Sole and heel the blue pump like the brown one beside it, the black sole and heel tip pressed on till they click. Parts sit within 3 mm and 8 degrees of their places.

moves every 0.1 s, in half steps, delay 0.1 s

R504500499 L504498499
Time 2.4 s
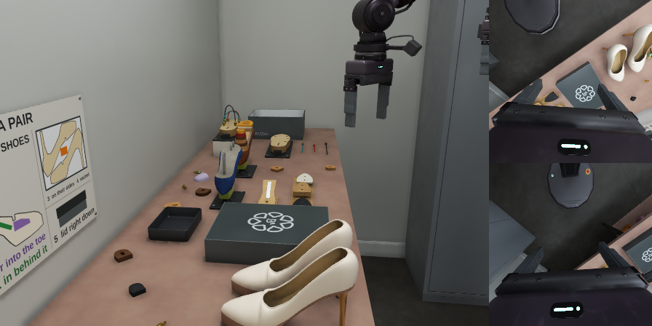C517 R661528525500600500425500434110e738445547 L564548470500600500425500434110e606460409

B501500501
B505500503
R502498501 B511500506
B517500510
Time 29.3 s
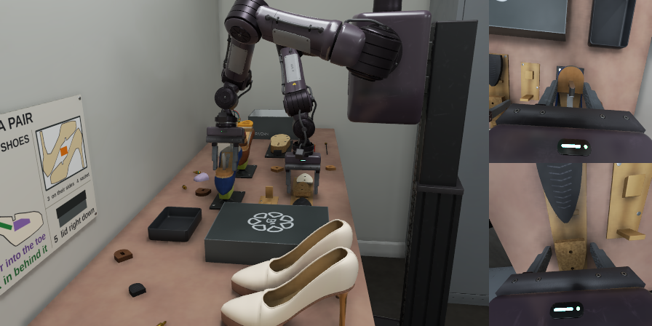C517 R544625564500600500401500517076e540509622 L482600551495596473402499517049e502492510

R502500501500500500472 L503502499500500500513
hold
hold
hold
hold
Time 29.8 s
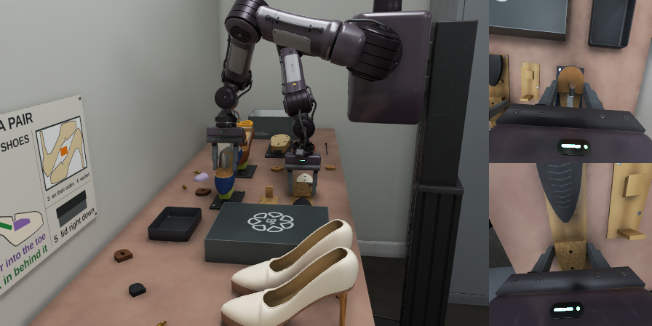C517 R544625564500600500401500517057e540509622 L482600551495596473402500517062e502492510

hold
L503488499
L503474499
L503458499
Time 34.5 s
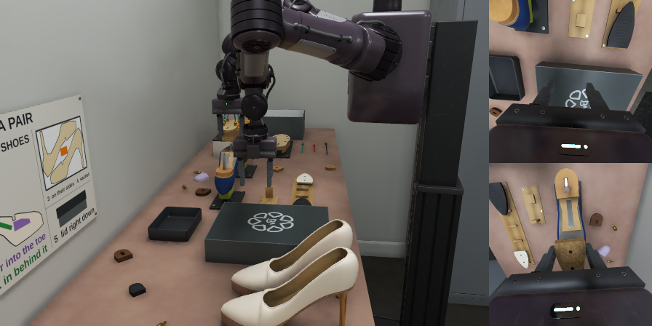C517 R487582578500600500402500518057e544484618 L505599513500600501598500483062e505495448

R499514502
R502512501
R502514501
R504522501
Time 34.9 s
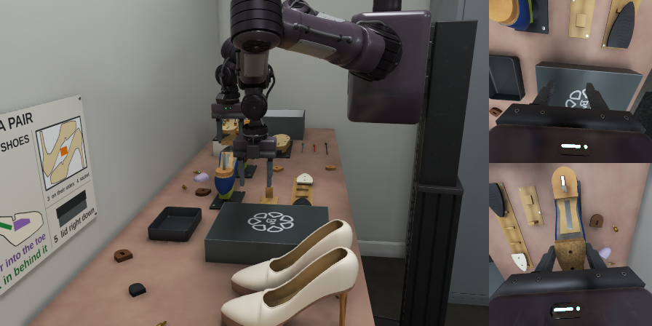C517 R486586578500600499402500518057e543486618 L505599513500600501598500483062e505495448

R504528501
R504522501
R502512501
hold
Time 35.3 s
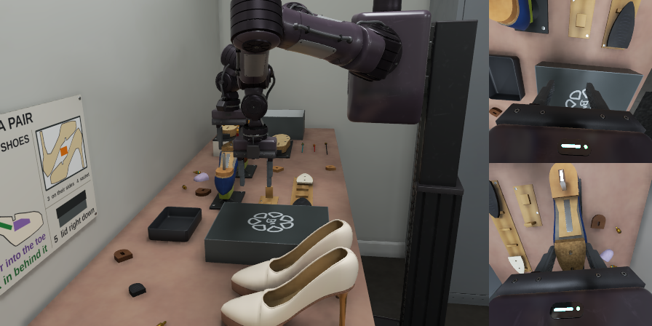C517 R486590578500600499402500518057e542488618 L505599514500600501598500483062e505495448

R504500501
hold
hold
R504500501500500500519
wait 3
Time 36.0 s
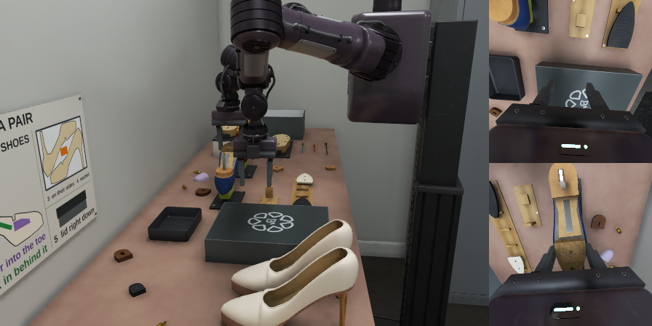C517 R486590578500600499402500518068e542489618 L505599513500600501599500483062e505495448

hold
hold
R502490501
R502476501
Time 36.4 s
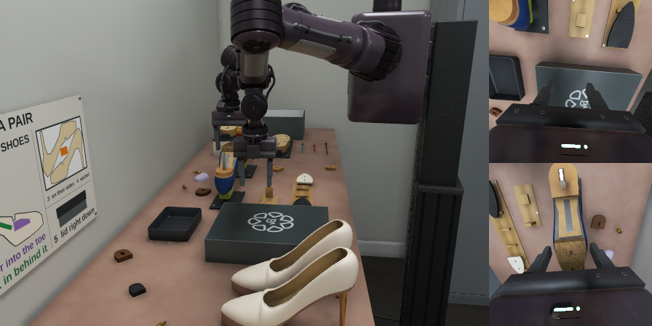C517 R486590578500600499402500518076e542488618 L505599514500600501598500483062e505495448

R515460505
R539444509
R572454518e540462543
R609486526
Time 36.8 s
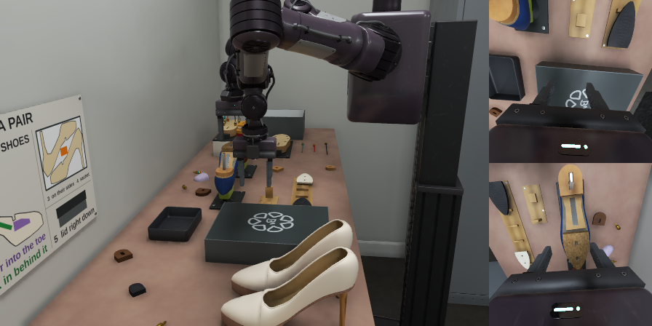C517 R494580580499600499402500518076e549481624 L505599513500600501599500483062e505495448

R629516530
R631532531
R629542530501500498500
R626550527
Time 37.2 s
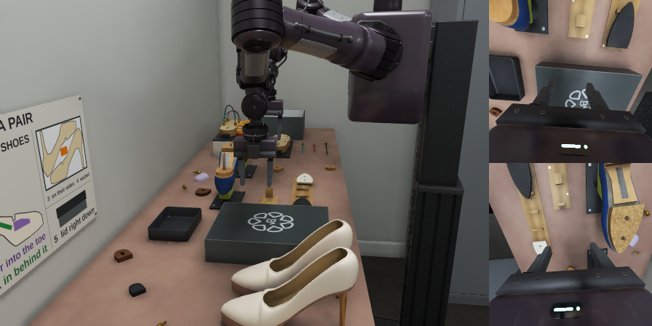C517 R526588587499600499402499518076e561482641 L505599514500600501599500483062e505495448

R620560525
R614572523e533560547
R597576520e530590548
R571576515e525602538
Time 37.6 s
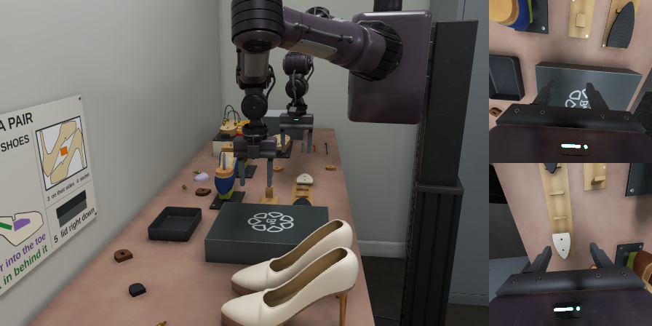C517 R546602592500600500402500518076e569496652 L505599514500600501599500483062e505495448

R543564510e516572522
R520544504e506546508
R506524500e501528503
Re500514500
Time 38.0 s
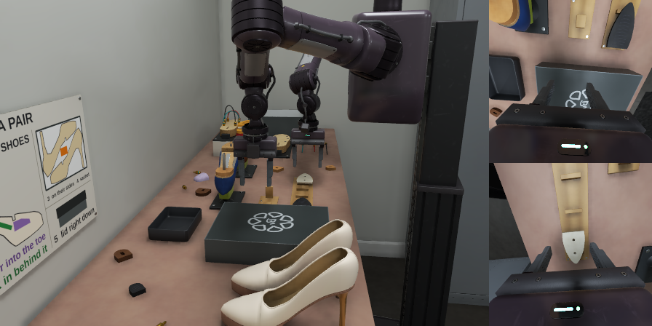C517 R552613593500600500402500518076e572508655 L505599514500600500598500483062e505495448

hold
hold
hold
hold
hold
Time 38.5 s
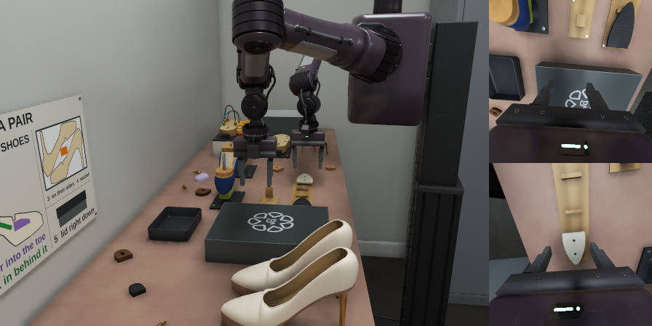C517 R552613593500600500402500518076e572508655 L505599514500600501598500483062e506496448

R501500498
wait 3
R499512502502498501500
R497526503
R492540504
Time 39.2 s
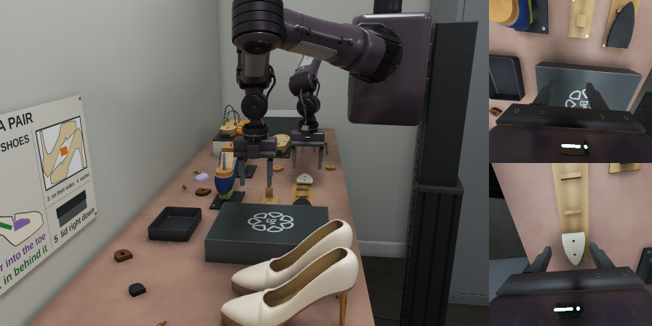C517 R552615593500600500402500517076e570510654 L505599514500600501598500483062e506496448

R492546504
R497538503
R500526500e501524503
R503516499e507524504
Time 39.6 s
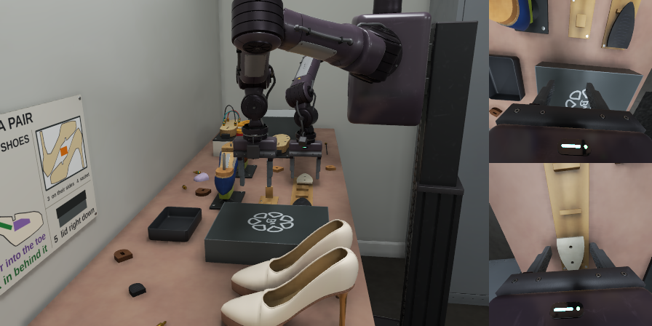C517 R550624594500600500401500517076e569516654 L505598514500600501599500483062e506495448

R503508499e507518504
hold
R500500500
hold
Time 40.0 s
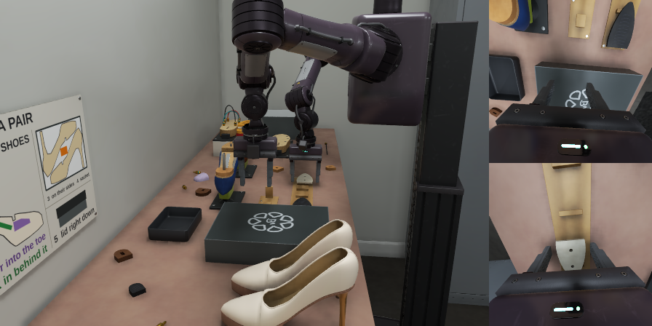C517 R550625594500600500402500517076e570518654 L505599514500600501598500483062e506496448

hold
R503498499500498500472
hold
hold
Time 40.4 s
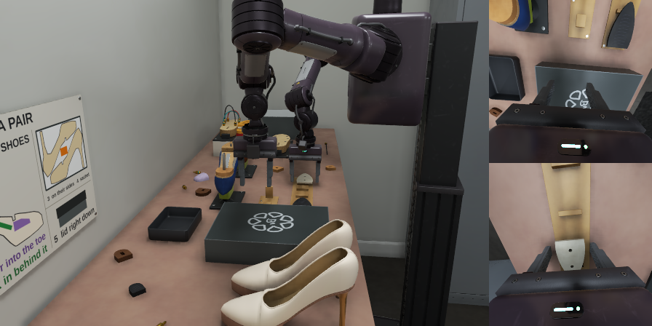C517 R550625594500600500401500516075e570518654 L505599514500600501599500483062e506496448

hold
hold
hold
R502496501
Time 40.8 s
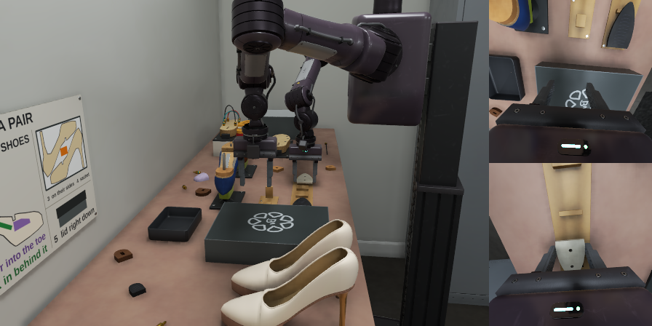C517 R550625594500600500401500516056e570518654 L505599514500600501598500483062e506496448

R502484501
R500466500
R491434497
R475404494
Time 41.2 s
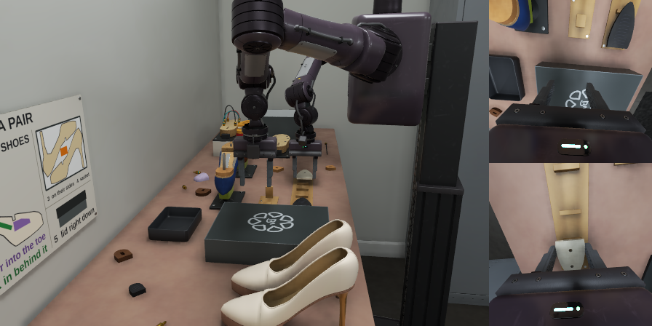C517 R548614594500600500401500516056e571514655 L505599514500600500598500483062e506496448

R449392487
R427396480e466434474
R407406475e453420457
R394416471e449418445
